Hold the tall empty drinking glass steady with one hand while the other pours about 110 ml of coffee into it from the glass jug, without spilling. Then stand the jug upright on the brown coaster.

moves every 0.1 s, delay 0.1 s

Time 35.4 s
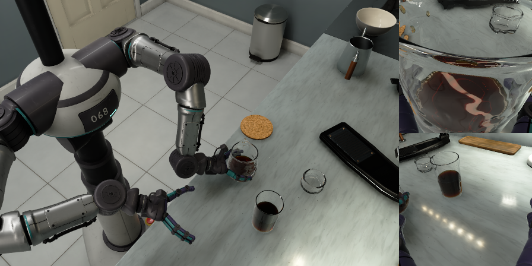C550 R498660331594534500500500400083t500442591i508557592m492557592e408635308 L531685379592534520521500402073t500540597i508457598m492456597e494624401

L500493502
L501490504
L503488509500498500500
L505486515500497500500
L508486522500496500500
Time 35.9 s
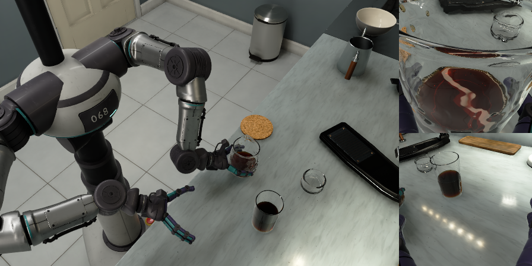C550 R498660331594534500500500400083t500442591i508557592m492557592e408635308 L532680382591534521523500403073t500540597i508457598m492456597e495619405

L510488527500495500500
L511491532500494500500
L513495536500493500500
L514498539500492500500
L514500539500492500500
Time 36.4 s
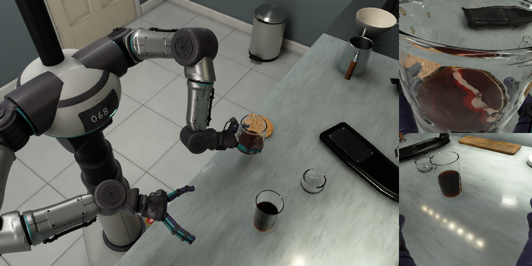C550 R498660331594534500500500400083t500442591i508557592m492557592e408635308 L539676399589535531533500406073t500540597i508457598m492456597e500613416

L513502537500493499500
L512505534500494500500
L510508528500494500500
L507509522500495500500
L505509516500497500500i500523503m500536498
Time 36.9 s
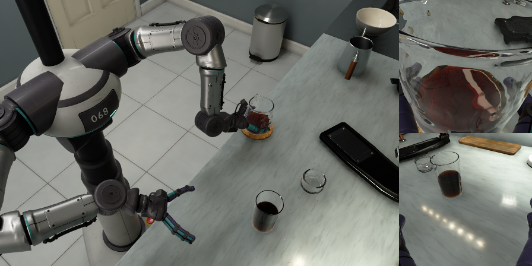C550 R498660331594534500500500400083t500442591i508557592m492557592e408635308 L545678416585534541544500410073t500540597i508457598m492456597e504614423

L504509511500498500500
L502508505
L500506502
L499503500
L499501500
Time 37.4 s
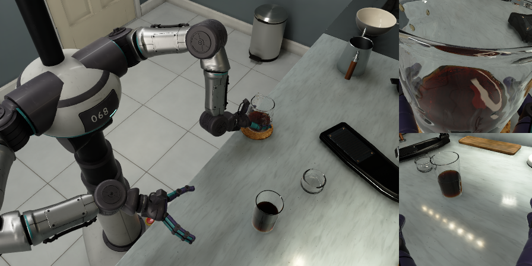C550 R498660331594534500500500400083t500442591i508557592m492557592e408635308 L547683421583534544547500412073t500540597i508456598m492456597e505618425

L500501500
hold
hold
Lt500469497i500517503m500528501
Lt500489501i500506502m500509502
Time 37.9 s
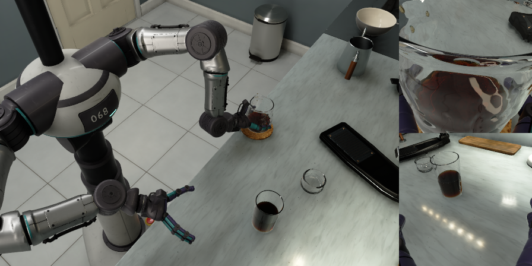C550 R498660331594534500500500400083t500442591i508557592m492557592e408635308 L547683421583534544547500412073t500540597i508456598m492456597e505618425

Lt500501500i500500501m500499500
Li500499500
hold
Lt500500501i500501501m500500501
Lt500502500i500499500m500498500
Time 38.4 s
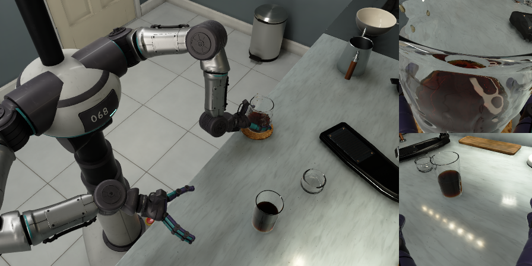C550 R498660331594534500500500400083t500442591i508557592m492557592e408635308 L547683421583534544547500412079t500543596i508453597m492454597e505618425

Lt500508500i500494498m500494499
Lt500512496i500489494m500490496
Lt500512494i500485490m500489494
Lt500507495i500488492m500493495
Li500496497m500497498
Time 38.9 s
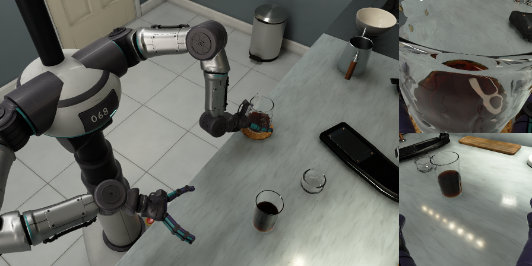C550 R498660331594534500500500400083t500442591i508557592m492557592e408635308 L547683421583534544547500412083t500556593i508441591m492444593e505618425

Li500501501
Li500504503m500501501
Li500504503
L497498499
L494496497
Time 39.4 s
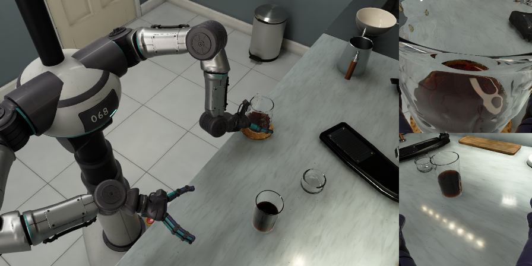C550 R498660331594534500500500400083t500442591i508557592m492557592e408635308 L547683421583534544547500412083t500558591i508441591m492443592e505618425

L490493495
L486489492
L481482490
L479476489
L478470488
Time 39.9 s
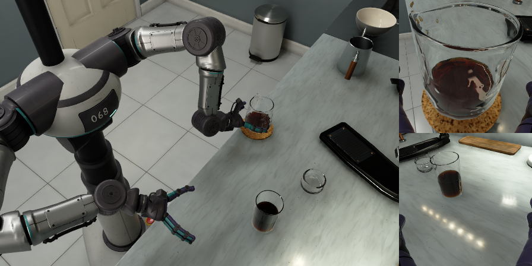C550 R498660331594534500500500400083t500442591i508557592m492557592e408635308 L540678418583534544547500412083t500558591i508442592m492443592e503613423

L477466488
L479467489
L482471491
L487479494
L492487496
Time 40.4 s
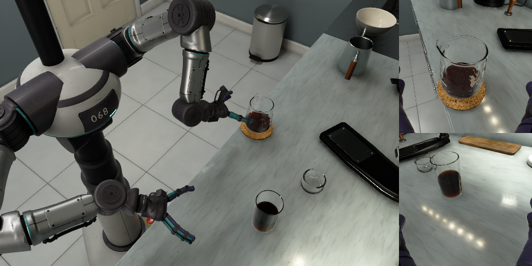C550 R498660331594534500500500400083t500442591i508557592m492557592e408635308 L529662412583534544547500411083t500558591i508442592m492443592e496601424

L497494498
hold
L500500500
hold
hold
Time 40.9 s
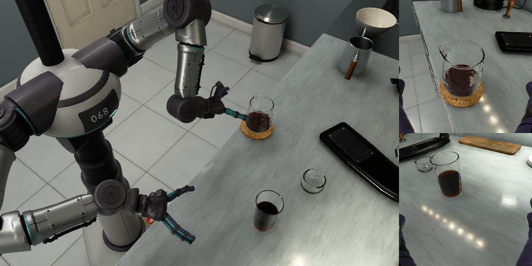C550 R498660331594534500500500400083t500442591i508557592m492557592e408635308 L527658411583534544547500412083t500558591i508442592m492443592e494598424

hold
hold
hold
hold
hold
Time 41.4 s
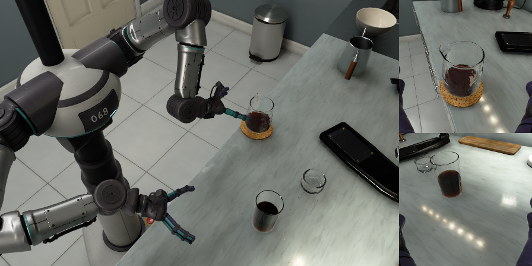C550 R498660331594534500500500400083t500442591i508557592m492557592e408635308 L527658410583534544547500412083t500558591i508442592m492443592e494598424

hold
hold
hold
hold
hold
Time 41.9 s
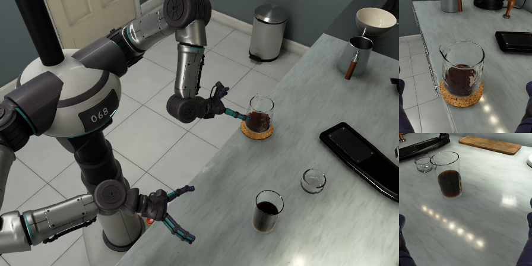C550 R498660331594534500500500400083t500442591i508557592m492557592e408635308 L527658410583534544547500412083t500558591i508442592m492443592e494598424

hold
hold
hold
hold
hold
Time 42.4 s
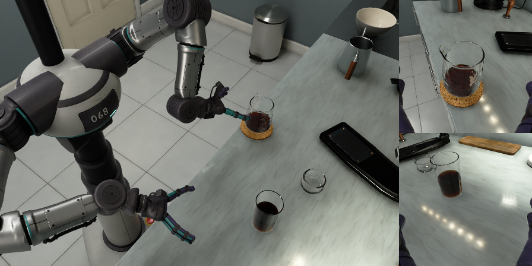C550 R498660331594534500500500400083t500442591i508557592m492557592e408635308 L527658410583534544547500412083t500558591i508442592m492443592e494598424

done
